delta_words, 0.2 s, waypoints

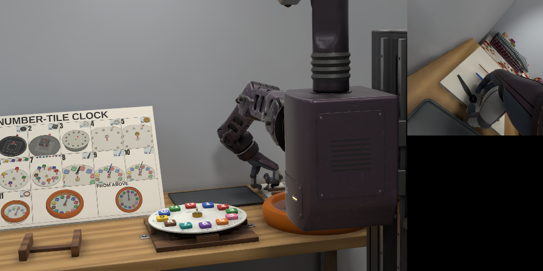R 157 488 1867, 0 100 -1, 98 0 18, 14, tips 14 21 91, 14 58 91, 5 37 62, -8 34 55, -18 33 50. Base. Camera 1276, -1 17 99, 100 4 0

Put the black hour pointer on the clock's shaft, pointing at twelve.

R down 4 tipaway 0 open 1t500500500i500500500m500500499r500500500l500500499 B500500500
